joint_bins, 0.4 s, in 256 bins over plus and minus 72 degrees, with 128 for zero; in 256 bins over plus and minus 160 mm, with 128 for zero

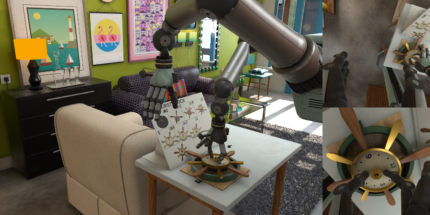R joints 100 -9 -127 95 -52 5 -144, 426 66 68, 3 -2 -100, 92 -39 3, 33, tips 0 -26 145, 23 103 129, 0 24 147, -23 103 129. L joints 147 51 -142 110 -76 29 -128, 478 366 350, 0 0 -100, 9 -100 0, 126, tips 0 76 145, 23 -74 147, 0 -74 147, -23 -74 147. Torso joints 801. Base. Camera -109 1091 640, 61 -74 -29, -77 -64 1

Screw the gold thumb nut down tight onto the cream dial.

127 128 129 127 127 128 132 53 128 131 128 128 128 128 128 124 128 128 128 128 128 128 128 128 128 128 128 255 128 128 128 128 128 128 128 128 128 128 128 128 128 128 128 128
